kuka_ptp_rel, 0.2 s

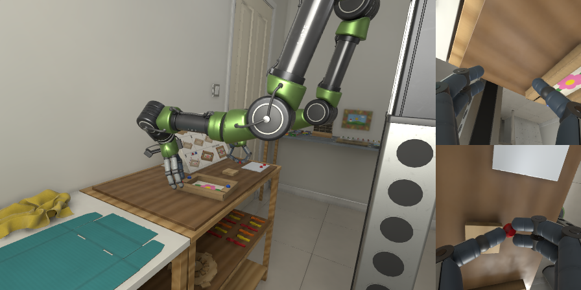R joints 10 4 82 14 -62 150, 501 -283 841, -21 -5 -98, -94 -28 21, 7, tips 0 -12 128, 12 13 131, -12 12 131. L joints 9 8 83 43 -90 118, 487 195 894, -26 -16 -95, 51 -86 0, 66, tips 0 42 146, 12 -41 147, -12 -41 147. Torso joints 764. Base. Camera -34 796 1195, 52 -83 -22, -84 -54 6

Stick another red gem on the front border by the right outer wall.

R: PTP_REL {A1 -6.12, A2 -3.30, A3 3.57, A4 2.35, A5 0.40, A6 -3.65}
R: GRIP(0.0)
L: GRIP(66.0)
